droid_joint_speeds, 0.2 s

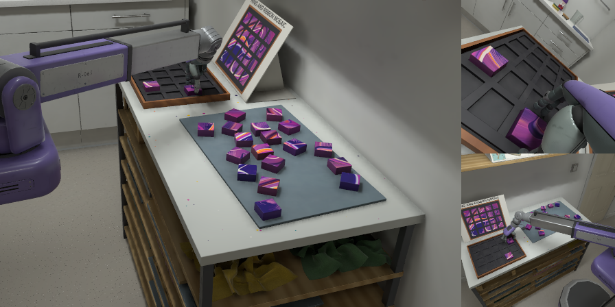R joints -30 83 281 33 -64 -64, 703 490 45, 0 0 -100, 10 100 0, 62, tips 16 7 122, 24 85 123, 6 84 123, -8 29 70, -17 31 60. Torso joints 695. Base. Camera -4 -1182 827, 40 77 -50, 90 -43 5

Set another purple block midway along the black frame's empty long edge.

[0.07, 0.11, -0.010, 0.01, -0.18, -0.07, 0.35, 0.000, 0.011, 0.000, 0.000, 0.000, 0.000, 0.000, 0.000, 0.000, -0.005, 0.008, 0.029, 0.000, -0.001, 0.016, 0.000, 0.000, 0.000, 0.00]
